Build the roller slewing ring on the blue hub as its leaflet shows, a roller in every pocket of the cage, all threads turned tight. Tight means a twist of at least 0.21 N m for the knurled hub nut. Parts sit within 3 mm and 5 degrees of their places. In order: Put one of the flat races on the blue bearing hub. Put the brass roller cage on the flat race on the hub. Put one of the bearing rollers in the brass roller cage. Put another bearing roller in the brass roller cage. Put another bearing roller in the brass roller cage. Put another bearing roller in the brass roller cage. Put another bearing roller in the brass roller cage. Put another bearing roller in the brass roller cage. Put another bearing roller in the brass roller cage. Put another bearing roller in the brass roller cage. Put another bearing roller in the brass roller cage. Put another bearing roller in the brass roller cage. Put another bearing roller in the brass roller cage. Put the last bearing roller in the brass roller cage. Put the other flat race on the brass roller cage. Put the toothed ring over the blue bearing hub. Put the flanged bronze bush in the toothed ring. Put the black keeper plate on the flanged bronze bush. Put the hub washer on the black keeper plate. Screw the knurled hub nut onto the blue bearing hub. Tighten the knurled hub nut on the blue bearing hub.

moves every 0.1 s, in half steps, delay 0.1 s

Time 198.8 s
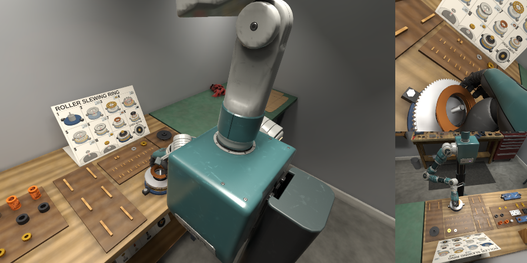C534 R478667409500600500424500564083t516500625i521597625m504598625r488592621l472594607e577634413

hold
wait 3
R499496497
hold
hold
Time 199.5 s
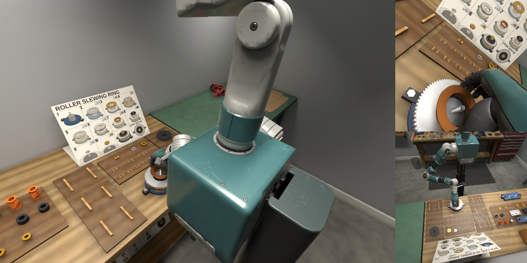C534 R478667409500600500423500564083t515499625i521597625m504598625r488592621l472594607e577634413

hold
R499502496508500496500
R499506496511500491500
R497510495511500493500
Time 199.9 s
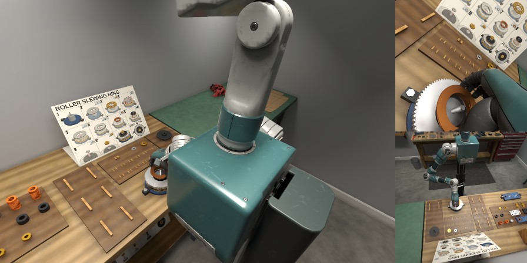C534 R478668409503600503423500564083t515499625i521597625m504598625r488592621l472594607e575635412

R499512497506500496500
R503514499
R502512501
hold
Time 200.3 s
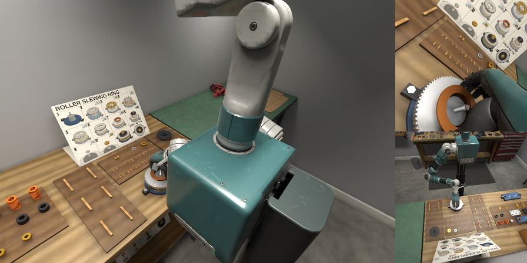C534 R478671410505600506423500564083t515499625i521597625m504598626r488591621l472594607e575636412

Rr501501500
Rr500503500
hold
Rr499499500
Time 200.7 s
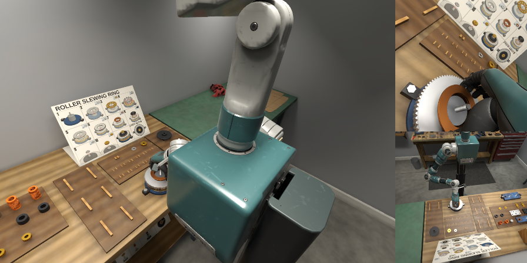C534 R478671410505600506423500564083t515499625i521597625m504598626r488592621l472594607e575636412

R501498498503500499500r500495500
R501496498
R499496497505500497500r500501500
R499494497505500497500r500504500
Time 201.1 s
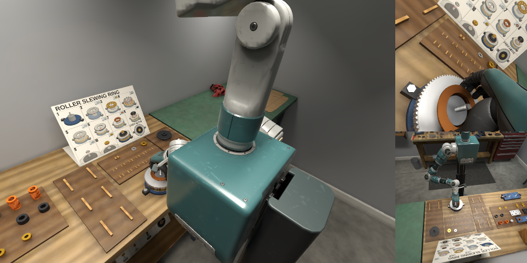C534 R478671410506600507423500564083t515499625i521597625m504598626r488589621l472594607e574636411

R499494497505500497500
R501494498505500497500r500500501
R501494498505500497500t501536498r500494500
R501494498505500497500
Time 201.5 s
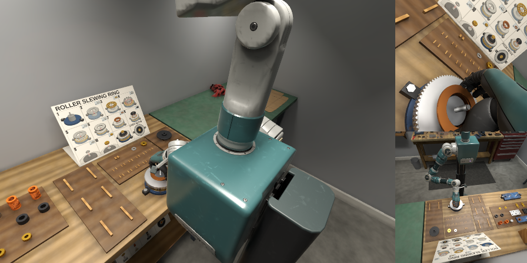C534 R478670410508599510423499564083t515499625i521597625m504598626r488591622l472594607e572637411

hold
R499496497505500497500t500537498r500505500
R499496496
R499498496503500497500
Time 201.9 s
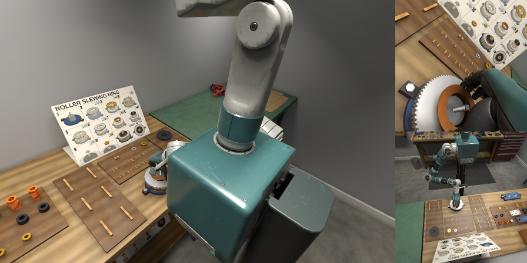C534 R478670409509599513423499564083t516499625i521597625m504598626r488592622l472594607e571638411

R501504498503500499500r500495500
R501508498
hold
Rt499536498r500503500
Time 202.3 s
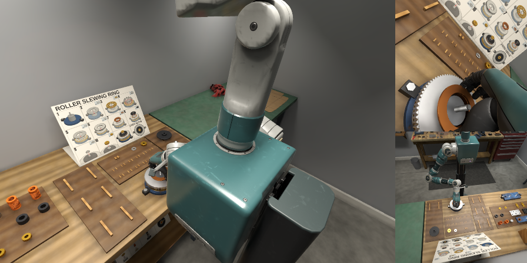C534 R478671410510599514423499564083t516499625i521597625m504598626r488588622l472594607e571638411

hold
hold
R501500498t499519501i499489501m501494500r500499500
Rt501500500i500500501m500500501r500497500
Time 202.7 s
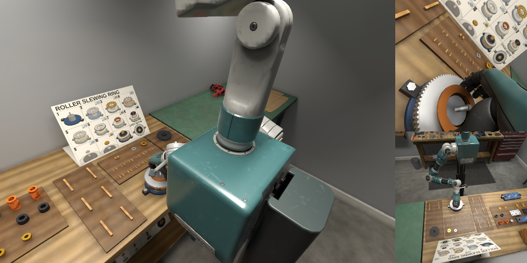C534 R478671409510599514423499564083t515499625i521597625m504598626r488591622l472594607e571638411

Rt500499500i500501500m500501500r500498500l500501500
Rt500499500i500501500m500502500r500501500l500502499
Rt499498501i500502500m500503500r500502500l500503499
Rt500493499i500505500m500506500r500510500l500507497
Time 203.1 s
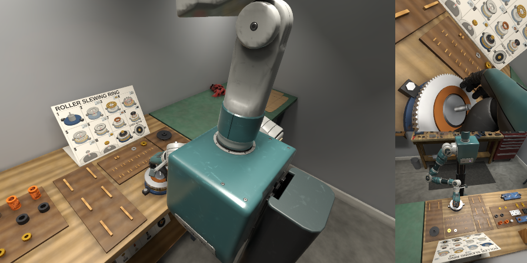C534 R478671410510599514423498564088t516497625i521599626m504600626r487591622l472594607e571638411

Rt500493498i500506499r500512500l500507496
Rt500494498m500504499l500507496
Rr500507500
Rr500504500
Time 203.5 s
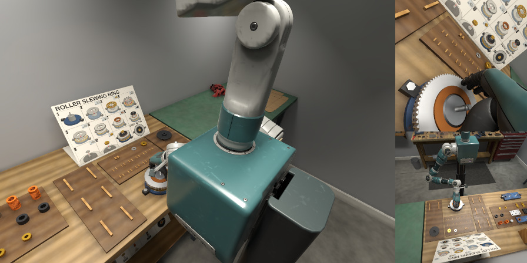C534 R478671410510599514423498564096t516490623i521604625m504605625r487603622l473600605e571638411

Rr500503500
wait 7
R501492498
R501482498
R499474497
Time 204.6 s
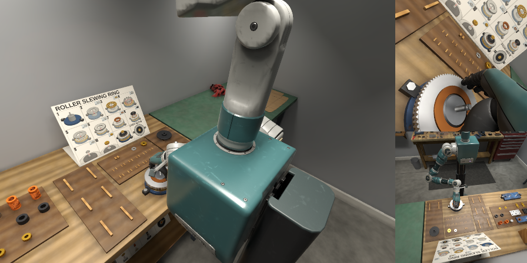C534 R478670410510599514423499564096t515489623i521605625m504606625r487606622l473601604e571638411

R499472496e492492512
R499478496
hold
hold
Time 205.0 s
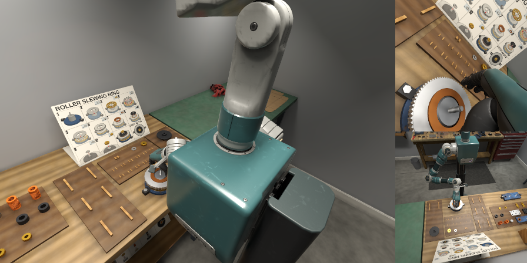C534 R478666409510599514423498564096t515489623i521605625m504606625r487606622l473601604e569637413

hold
hold
hold
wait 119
R498500525t500510501i500493501m500494500r500495500l500495503
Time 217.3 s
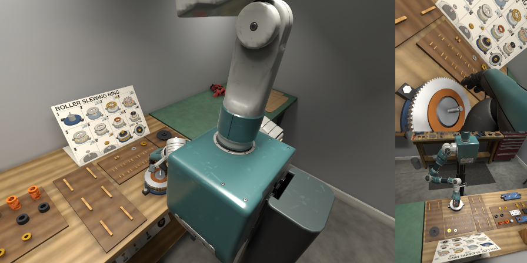C534 R478666409510599514423499564096t515489623i521605625m504606625r487606622l472602603e569637413

R496502553497500501500t500516501i500488501m500488500r500489500l500491505
R493504580497502503500t500515501i500487500m500488500r500488500l500490505
R491504594496502505500t499513500i500490499m500488500r500489500l500490503
R490504602496500505500t499513500i500490500m500488500r500488500l500490502
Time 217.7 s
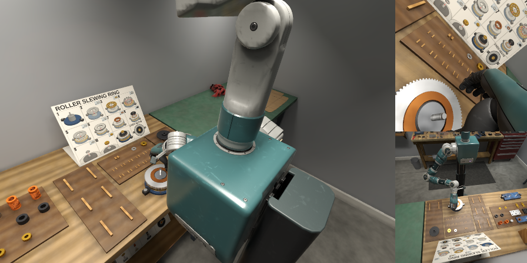C534 R476667424508599512424499565071t515506624i521590625m504592625r487593622l472591609e573632417

R490504604494500504500t500507500i500488500m500488500r500488500l500488501
R492506604t500506500i500489500m500488500r500488500
R492506604497500503500t500503500i500495500m500495500r500495500
R492506603496500505500i500497500m500495500r500495500l500502499
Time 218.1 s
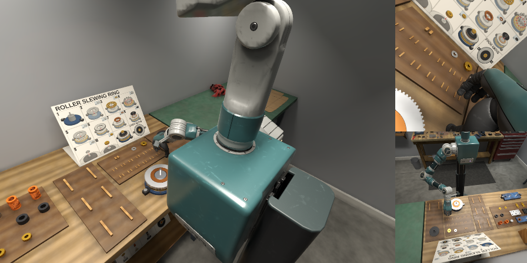C534 R474668447506599508424500565049t515515624i521578625m504579625r487579622l473579610e574626422

R492504604496500505500t500498500i501500500m499500500l500500499
R492504604496500505500t501507499i500495499m500497499
R490506604496500505500t500502500i500499500m500499500
R490506602496500505500t501508499i500496500m500498500
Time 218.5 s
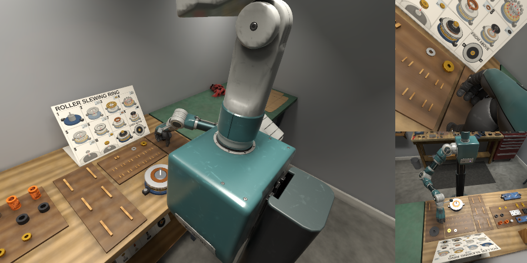C534 R473670469503600504423500564042t515519624i521575625m504576625r487577622l473579609e569623426

R492504603498500506500t500499501i500502501m500500501
R492504603498500506500t500498500
R492506596497500503500i500502500
R494514570
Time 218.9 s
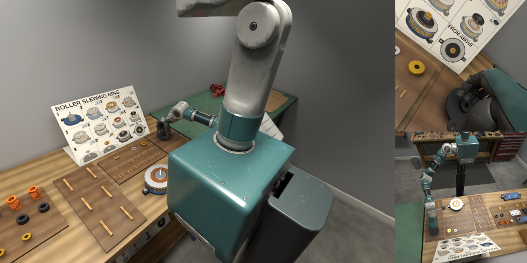C534 R471671490500600501423499564044t515518624i521576626m504576626r487577622l473579609e559621429

R496522539499500502500
R500518513
hold
hold
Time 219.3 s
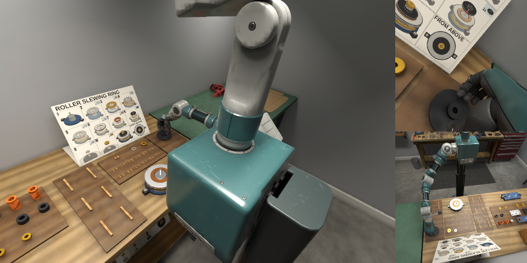C534 R470675496499600500423499564045t515517624i521576625m504576626r487577622l473579609e555621430

hold
R499506496
R499514496502502501500
R499518496
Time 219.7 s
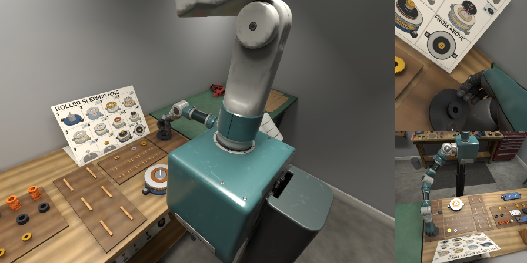C534 R470676496499600501424499565045t515517624i521576625m504576626r487577622l473579609e555621429

R499514496
R499508496
R501502496
hold
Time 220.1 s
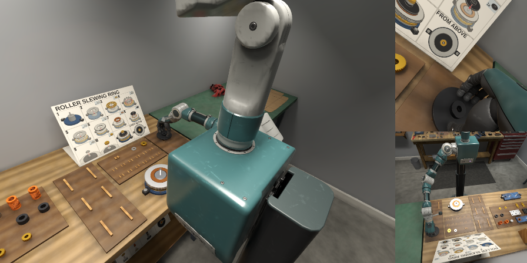C534 R470678496499600501424498565044t515517624i521576625m504576626r487577622l473579609e554622429

hold
Rt500505501i500495500m500494500r500494500l500493500
Rt500511500i500489500m500488499r500488500l500488500
Rt500512500i500488500m500487499r500488500l500487500
Rt500512500i500493500m500494500r500494500l500495500
Rt500504499i500498499m500499499r500496500l500497500
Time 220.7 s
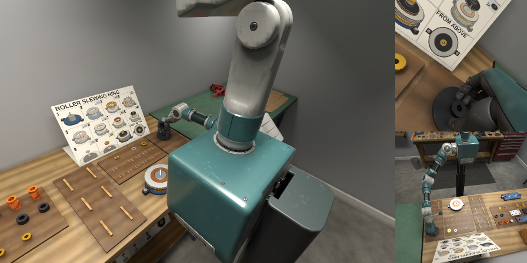C534 R470678496499600501424499565026t515526624i521567626m504566625r487566622l472567609e554622429

Rt501516495i499492497m500497498
Rt503528488i499485494m501492496
Rt503531487i499482494m501490496
Rt503531487i499480493m501488496r500499500l500499500
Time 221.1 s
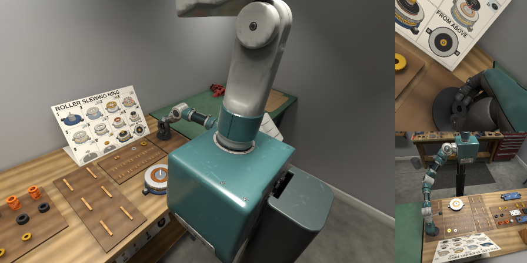C534 R470678496499600501424499565022t516530623i521566625m504567625r487563622l472565609e554622429

Rr500498500l500497500
Rt503529488
hold
hold
hold
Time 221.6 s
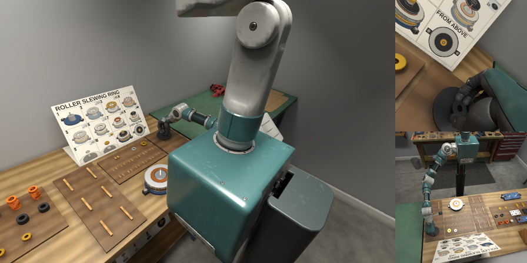C534 R470678496499600501424498565022t516530623i521566625m504567625r487561622l472562609e554622429

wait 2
R501486496
R501474492
R502462469e525488506
R504460440
R509462415
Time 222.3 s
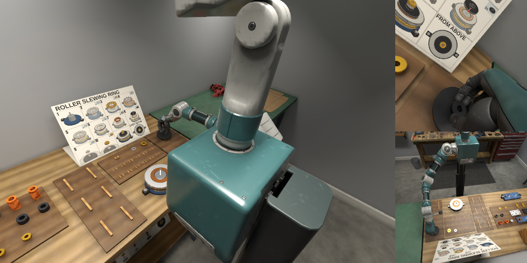C534 R470674492499600501424499565022t516530623i521566625m504567625r487561622l472562609e560621429

R510468398
R510472392
R508476391498498499500
R507476393
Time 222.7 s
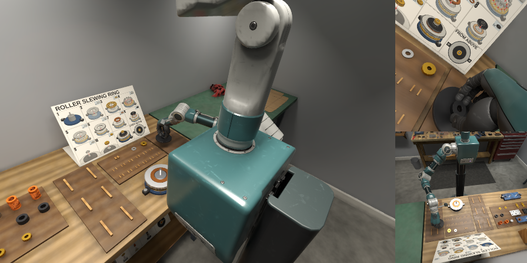C534 R473668472499600502424498565022t515530623i521566625m504567625r487561622l472562609e571621426

R509476394
R510474392
R510474392
R508476391
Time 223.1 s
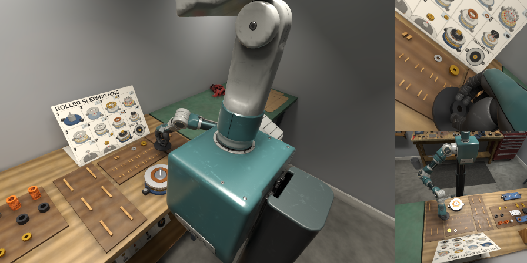C534 R474664450499600501424498565022t516530623i521566625m504567625r487561622l472562609e577622423

R508476391
R510476392
R509476394
R509478394t502530488m500487495
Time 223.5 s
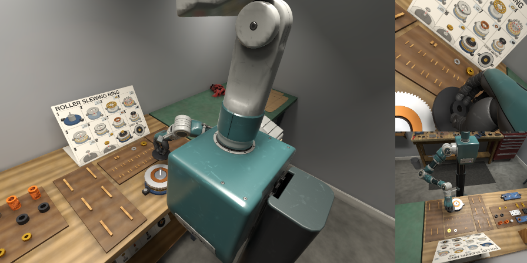C534 R476659428499600501424498565022t515530623i521566625m504567625r487561622l472562609e577626420

R509480400
R507496425
R504510455
R502512482
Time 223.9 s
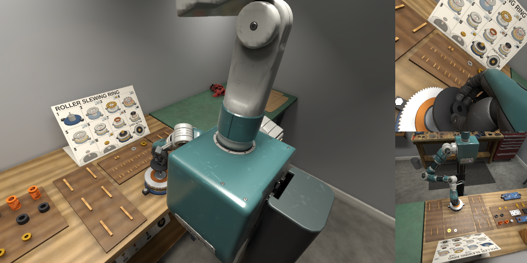C534 R478657411499600501424498565021t515530624i520566625m503566625r487561622l472562609e575632416

hold
hold
hold
R499498496503500499500
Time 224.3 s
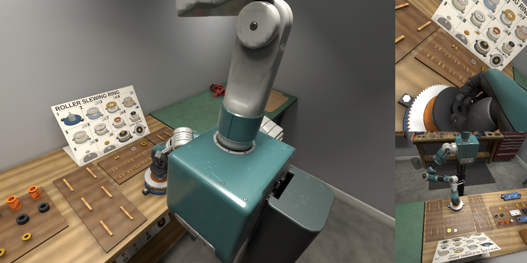C534 R478659410499600501424499565021t515530624i520566625m503566625r487561622l472562609e575632416

R499502496505500497500
R499504496505500497500
R501504496505500497500
R501506496
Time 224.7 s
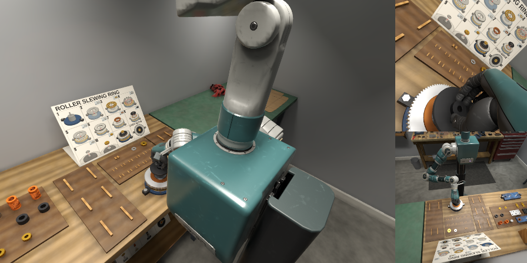C534 R478660410500600503424498565021t515530624i520566625m503566625r487561622l472562609e574633415

R501510496
R499514496
R499520496
R499524496t501530488i500481494
